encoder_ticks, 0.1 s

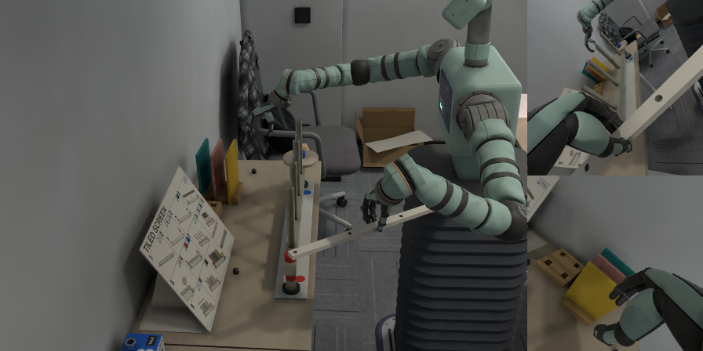R joints 64 38 -48 77 66 -83 79, 635 -152 249, 3 12 -99, 99 -11 2, 39, tips 12 14 104, 17 66 105, 3 66 105. L joints -7 67 40 100 149 -128 -6, 301 499 332, 0 0 -100, -54 84 0, 17, tips 12 -27 106, 18 -56 105, 4 -57 107. Torso joints 345. Base. Camera 417 1708 1146, 10 -86 -49, -99 -9 -4
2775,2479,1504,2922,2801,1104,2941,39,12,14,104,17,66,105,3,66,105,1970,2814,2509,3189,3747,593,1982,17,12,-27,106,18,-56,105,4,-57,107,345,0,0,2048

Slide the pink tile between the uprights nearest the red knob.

2806,2452,1481,2881,2806,1064,2921,39,12,15,104,18,66,105,3,66,105,1969,2814,2510,3191,3748,594,1983,3,12,-42,102,18,-49,103,4,-48,104,345,0,0,2048
